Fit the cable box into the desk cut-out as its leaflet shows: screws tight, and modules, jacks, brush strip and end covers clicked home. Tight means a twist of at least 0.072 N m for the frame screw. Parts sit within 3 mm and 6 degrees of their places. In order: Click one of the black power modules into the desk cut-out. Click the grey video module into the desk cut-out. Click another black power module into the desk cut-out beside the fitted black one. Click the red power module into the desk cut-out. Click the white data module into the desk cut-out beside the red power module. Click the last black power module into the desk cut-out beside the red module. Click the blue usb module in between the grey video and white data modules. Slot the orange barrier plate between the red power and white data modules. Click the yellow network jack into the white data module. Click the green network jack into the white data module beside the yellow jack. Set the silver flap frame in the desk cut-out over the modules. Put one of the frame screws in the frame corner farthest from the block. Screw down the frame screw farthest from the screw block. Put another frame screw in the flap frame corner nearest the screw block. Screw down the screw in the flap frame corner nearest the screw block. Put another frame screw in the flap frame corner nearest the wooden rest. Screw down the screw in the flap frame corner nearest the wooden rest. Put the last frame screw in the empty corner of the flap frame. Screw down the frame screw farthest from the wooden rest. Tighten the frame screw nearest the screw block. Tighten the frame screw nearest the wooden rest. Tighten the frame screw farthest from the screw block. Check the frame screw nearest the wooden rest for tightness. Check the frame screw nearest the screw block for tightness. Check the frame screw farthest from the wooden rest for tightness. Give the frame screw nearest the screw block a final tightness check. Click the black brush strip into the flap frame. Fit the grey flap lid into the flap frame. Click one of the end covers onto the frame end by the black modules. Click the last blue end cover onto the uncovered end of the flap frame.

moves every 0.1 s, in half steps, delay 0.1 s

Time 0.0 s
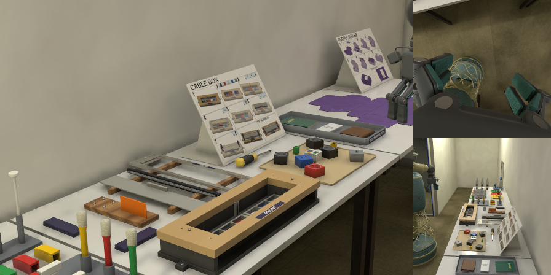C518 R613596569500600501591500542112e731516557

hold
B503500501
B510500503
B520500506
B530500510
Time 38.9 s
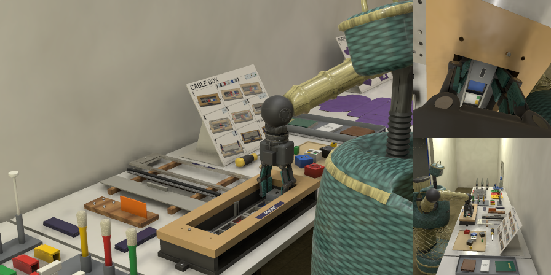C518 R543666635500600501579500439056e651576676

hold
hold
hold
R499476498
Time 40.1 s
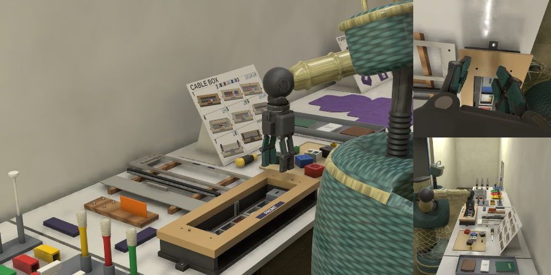C518 R546651656500600499559500419056e665576672

R518508600502538499500
R516508601502538499500e523524507
R518508600502538499503
R518510600502538499500
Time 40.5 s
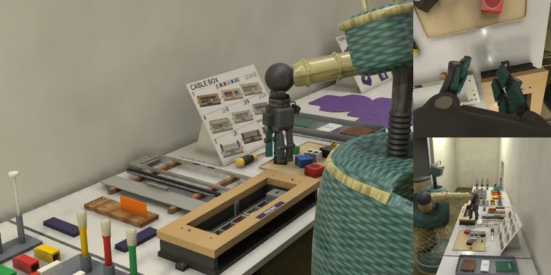C518 R550652679500600499533499406059e670581673

R515508599503538501500
R515508599503538501500
R516508601502538499500
R517508598502536499500
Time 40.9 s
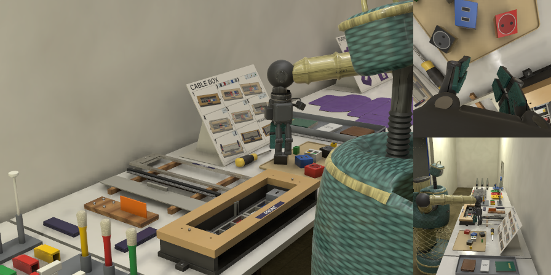C518 R554654698500600499509499400059e671583674

R515508595503534498500
R513508581503530498500
R511510566503526501500
R508520547503518501500
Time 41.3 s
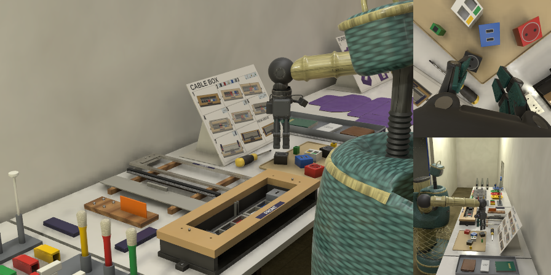C518 R557656718500600499484499401059e669584676

R504528528502512499500
R500528514
R499522503
R499512498
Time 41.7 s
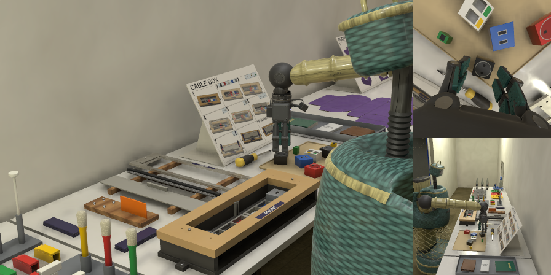C518 R558661724500600499476499403059e667586677

hold
hold
hold
hold
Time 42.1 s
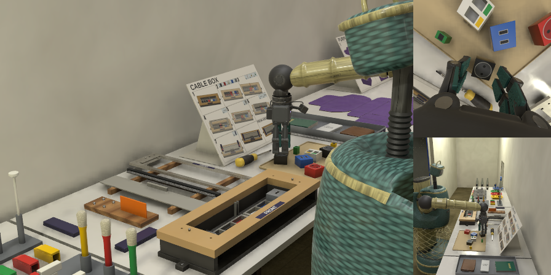C518 R558662724500600500476500403059e667587677

R499508498
R500518496
R500526496
R499528498
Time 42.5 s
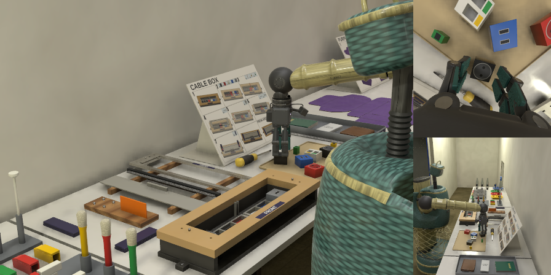C518 R558666723500600500476500403059e667588678

R500520500
R500508500
R499500498501502502500
R499500498501502502460
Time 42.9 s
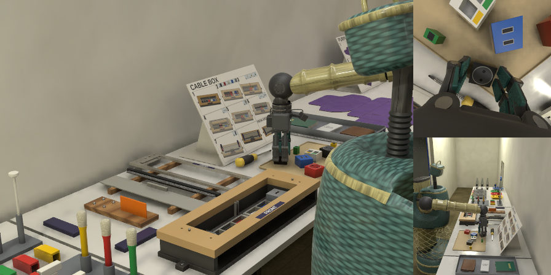C518 R558669723500600500476500403059e667589678

R499500498500500500460
R500498500500500500460
R500498500500500500460
R499498498500500500490
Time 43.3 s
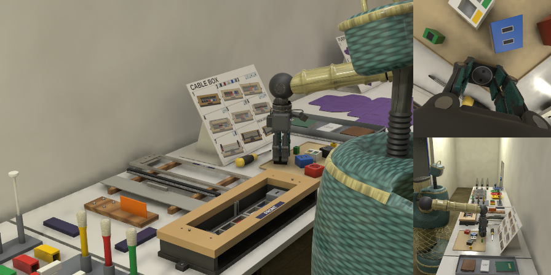C518 R558669723500600500476500403044e667589678

R499500498500500500490
R499498498500500500490
hold
hold
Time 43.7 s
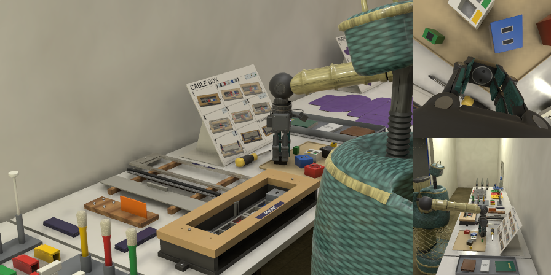C518 R558669723500600500476500403044e667589678

hold
hold
hold
R499476498
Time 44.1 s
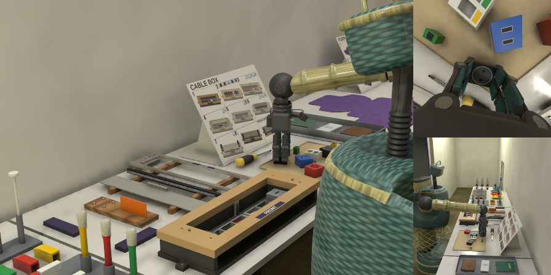C518 R558669723500600500476500403044e667589678

R498450497
R494430483502496499500
R485426465501490497500
R474440441500486500500
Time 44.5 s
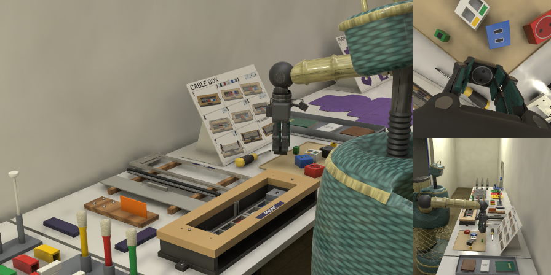C518 R556656719500600501479500402044e667584676

R465462418500482500500
R463480408500478500500
R461488404497476499500
R460492402497476499500
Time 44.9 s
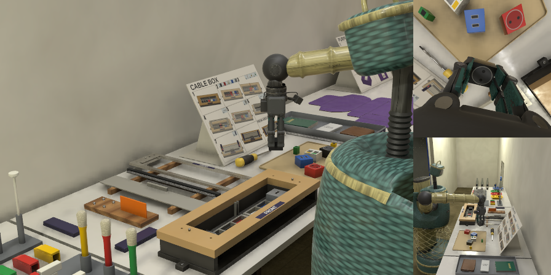C518 R550650702500600501493501400044e666580674

R460494402498478501500e477486501
R460492402498478501500e474486500
R461492404498476501500
R458492404498476501500
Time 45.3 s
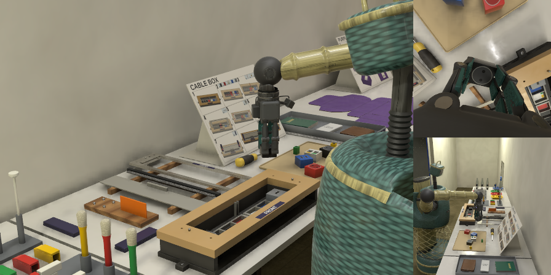C518 R540648678500600501513501401044e659574673

R460492402498478501500
R460494402499478498500
R460494402499476498500
R458494404498476501500
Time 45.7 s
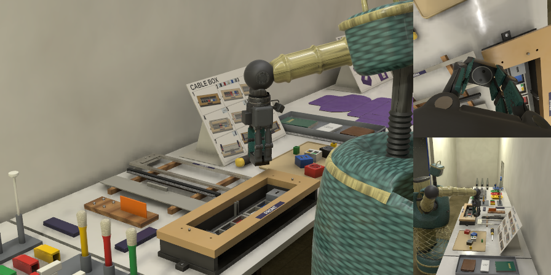C518 R531647656501600501530501405044e648568671

R460492402498478501500
R460492402498478501500
R458492404498478501500
R460494402498476501500
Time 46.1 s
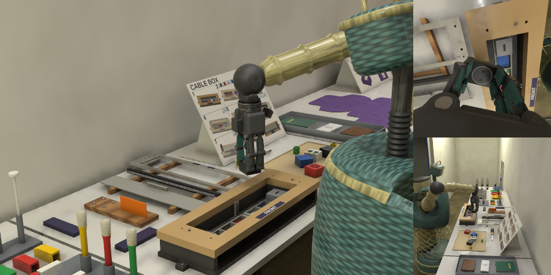C518 R523645635500600501546501411044e635562668

R460494402498476501500
R458492404498478501500
R458492404497478499500
R460492402497476499500
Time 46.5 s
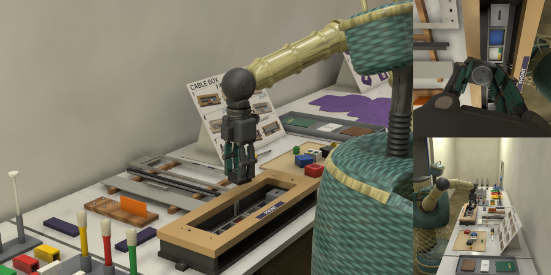C518 R514644613500600501561500421044e619556663

R458494404498476501500
R460496407498478501500
R463502415498480501500
R470514429498484501500
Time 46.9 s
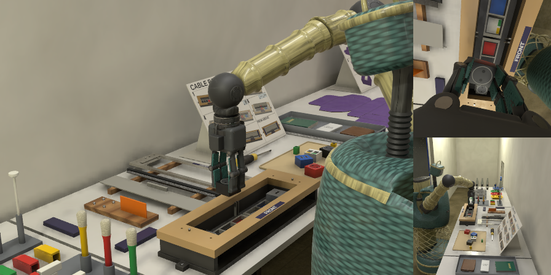C518 R507643595500600501572500431044e606553658

R478528446498488501500
R484546463498490501500
R488560477
R495562489500498500500
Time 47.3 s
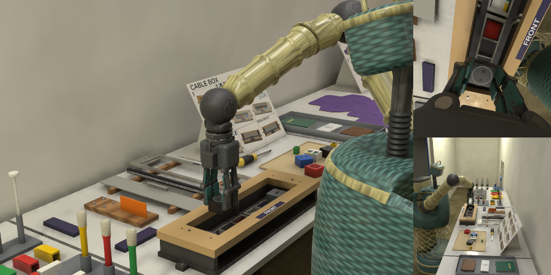C518 R502653583500600500578500438044e591555654

R498552497
R499536498
R502524499
R500512500
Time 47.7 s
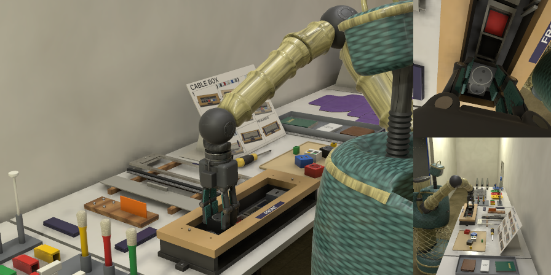C518 R502662583500600500579500438044e587557654

hold
hold
hold
hold
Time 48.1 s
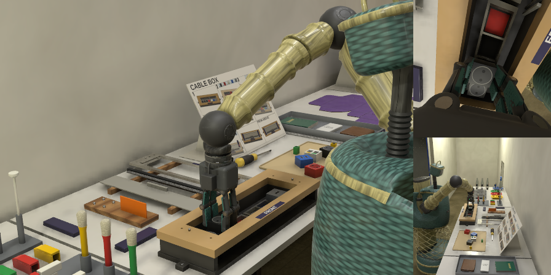C518 R502662583500600500579500438044e586558654

hold
hold
R502504496500498500500
R503508493
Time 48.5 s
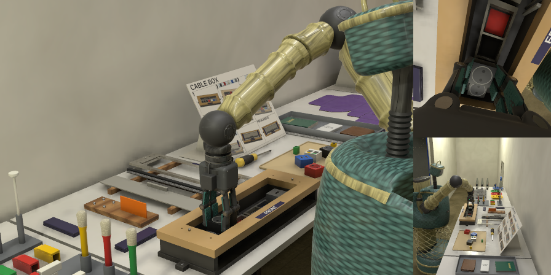C518 R502662583500600500579500438044e587558654

R502510496
R502510499
R500510500
R499510498
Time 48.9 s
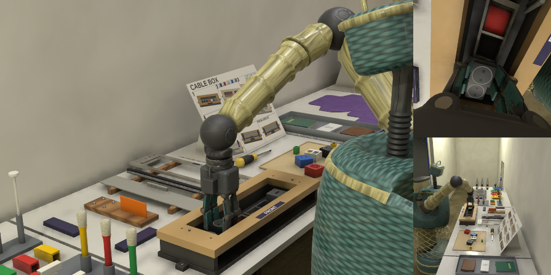C518 R503665582500600500579500439044e585558655

R499510498
R500510500
R500512500
R500516500
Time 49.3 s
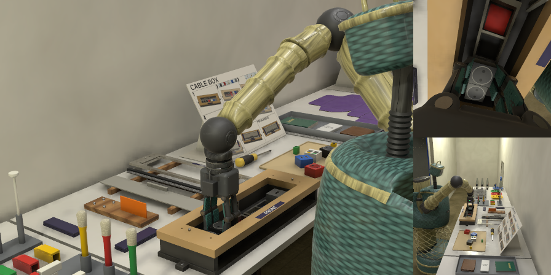C518 R503666582500600500579500439044e585559655

R500520500
R500522500
R500528500
R500532500
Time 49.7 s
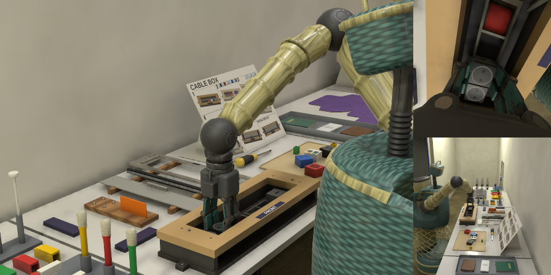C518 R503667582500600500579500439044e584559655

R500532500
R500534500
R500536500
R500532500
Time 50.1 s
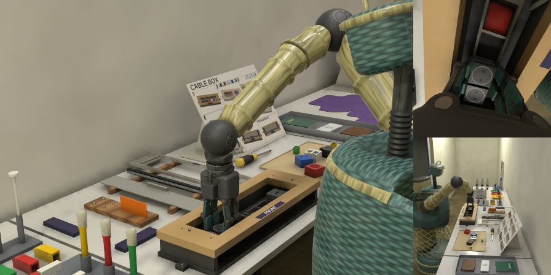C518 R503667582500600500579500439044e584559655

R500518500
R500502500
R500500500
hold
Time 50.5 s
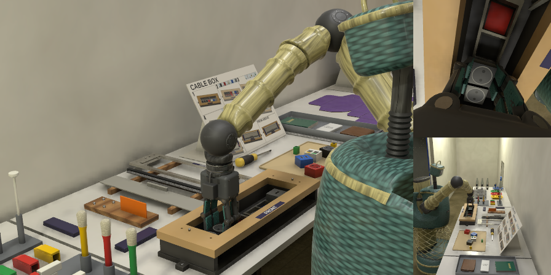C518 R503667582500600500579500439044e584559655

hold
R500498500500498500512
hold
hold
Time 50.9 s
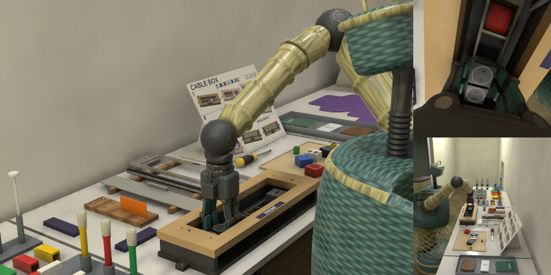C518 R503667582500600500580500439056e584559655

hold
hold
hold
R499476498
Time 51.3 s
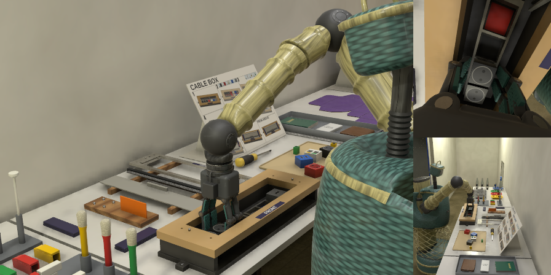C518 R503667582500600500580500440056e584559655

R500450500
R504428507500498500500
R512418519500494500500
R526430538499488498500
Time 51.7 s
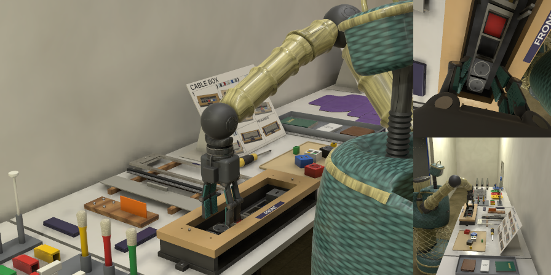C518 R504653584500600500581500441056e592556656

R543454558499480498500
R553480573500474500500
R558496581500472500500
R562504584499472498500
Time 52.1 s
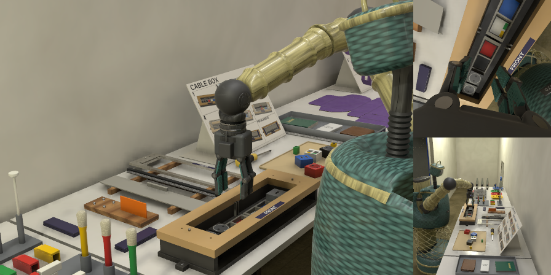C518 R513646597499600500589501454056e606559663

R563506585499472498500
R561504585502470499500
R561504585502470499500
R562506586502470499500
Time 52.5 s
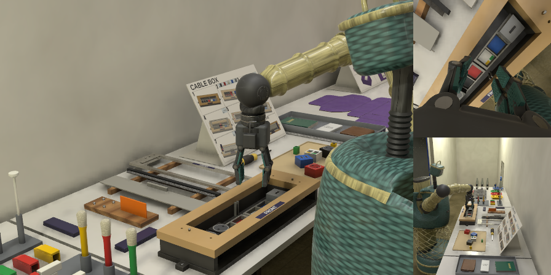C518 R528647619500600499598500478056e633573676

R563506585500470500503
R562506584500472500500
R561506585502472499500
R561504585502470499500
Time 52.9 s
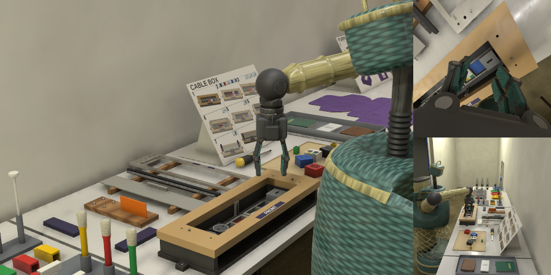C518 R540648635499600499600501497056e650582679

R562504586502470499500
R562506586502470499500
R561506585502470499500
R561504585501470497500
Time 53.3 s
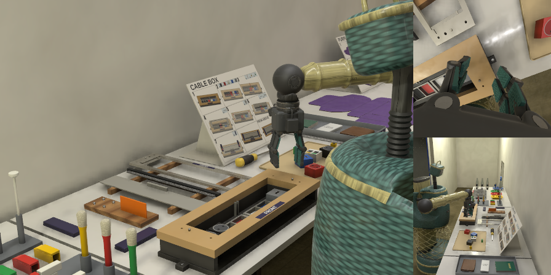C518 R555649657499600499597501523059e674596679

R562504586501472497500e565550490
R559506586502472499500
R559504586502470499500
R557504580502472499500
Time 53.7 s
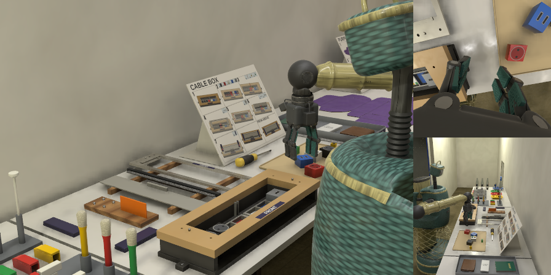C518 R569650676500600499590500544059e689606676

R551508574502474499500
R541520562502480499500
R532530546502484499500
R520540528502490499500
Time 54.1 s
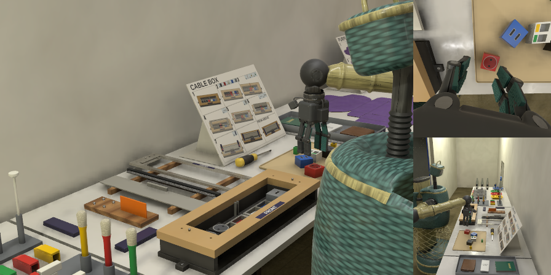C518 R578653689500600499582500557059e695611674

R510544515500494500500
R504536507
R501522502
R500510500
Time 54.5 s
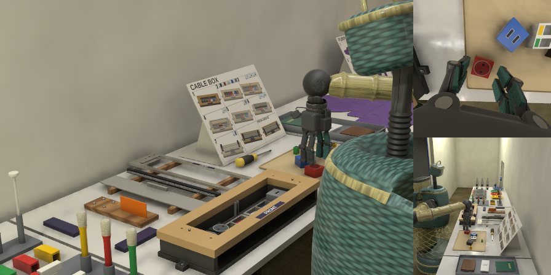C518 R580662692500600499580500560059e698616673

hold
hold
R499498498
hold
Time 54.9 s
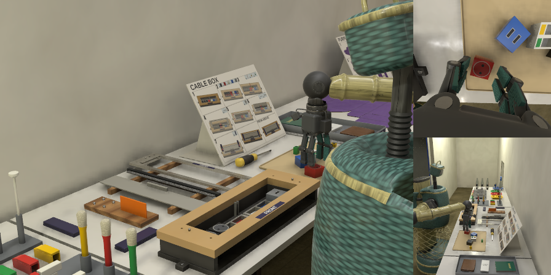C518 R580662692500600499580500560059e699616673

hold
hold
R497510499
R497520499
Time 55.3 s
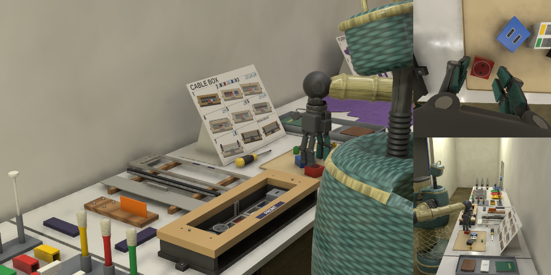C518 R580662692500600499580500560059e699616673

R499528498
R499530498
R499520498
R500508500
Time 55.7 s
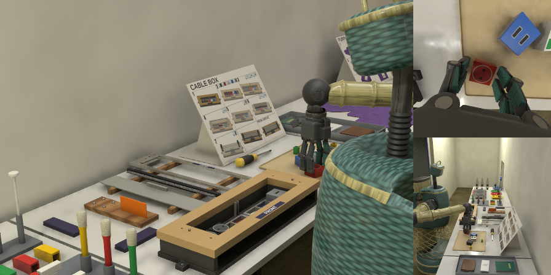C518 R580668692500600499580500560059e698617673

hold
hold
R499498498502500499460
R499498498502500499460
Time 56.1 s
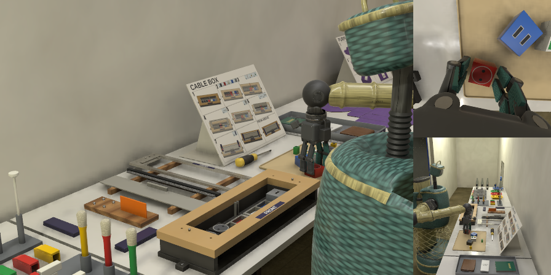C518 R580669692500600500580500560057e699617673

R499500498500498500460
R499500498500498500490
R500500500500500500490
R500500500500500500490
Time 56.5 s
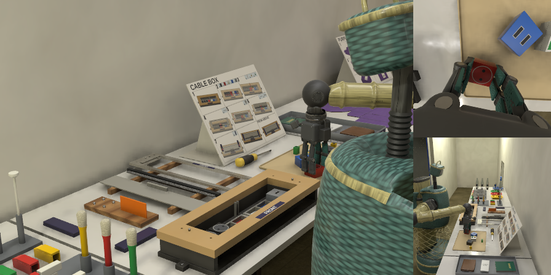C518 R580669692500600500579500561044e699617673

hold
hold
hold
hold
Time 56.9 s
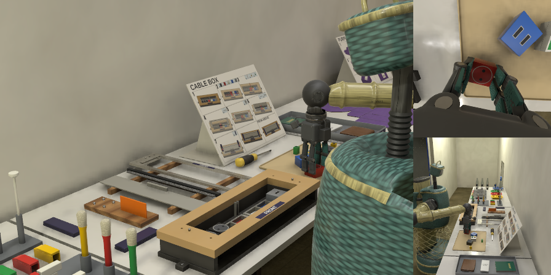C518 R580669692500600500579500561044e699617673

R497476499
R495448496500502500500e498492501
R487428482500508500500
R476424466500514500500
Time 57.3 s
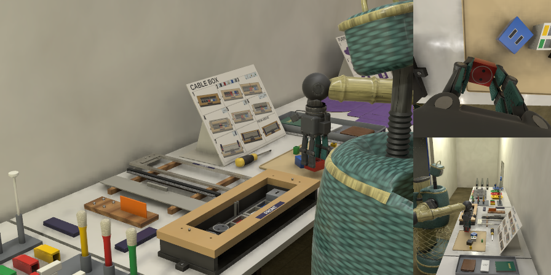C518 R579661691500600500580500559044e698616673

R460440445500524500500
R446460425500532500500
R439480415500534500500
R436488410500536500500
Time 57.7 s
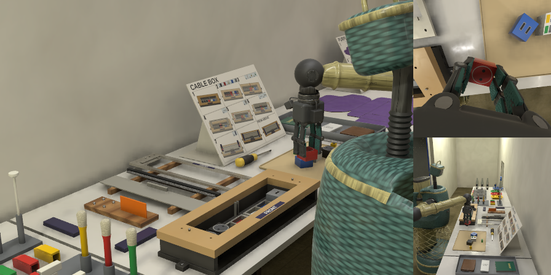C518 R568650675500600501592500539044e688605676

R438490409500538500500
R436490410498538501500e431456515
R436490410498536501500e426456514
R436492410497536499500
